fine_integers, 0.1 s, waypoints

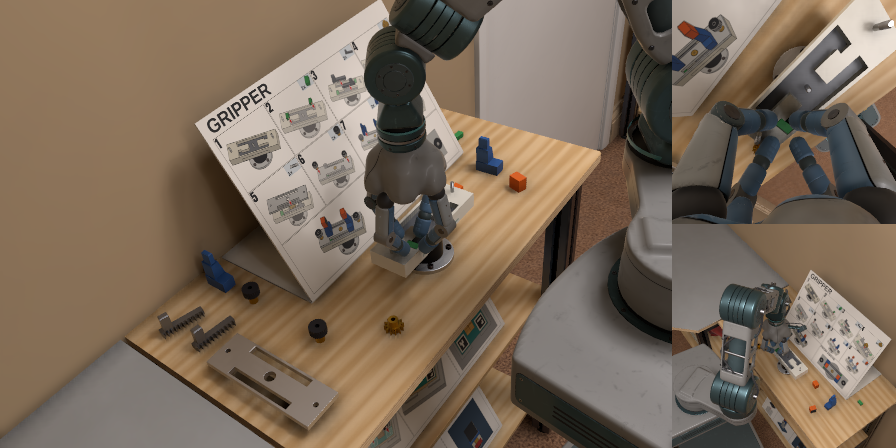R 394 78 86, 0 0 -100, -99 -13 0, 27, tips 0 -23 157, 21 0 157, 0 22 157, -20 0 157. Base. Camera -123 581 722, 62 -46 -64, -68 -72 -14
39403,7823,8552,-23646,20662,-29,2658,0,-2313,15687,2120,0,15740,0,2245,15746,-2033,0,15704,0,0,0

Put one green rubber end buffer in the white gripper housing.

39446,7690,8645,-23633,20639,-70,2764,0,-2299,15710,2220,0,15740,0,2294,15778,-2233,0,15704,3,0,0
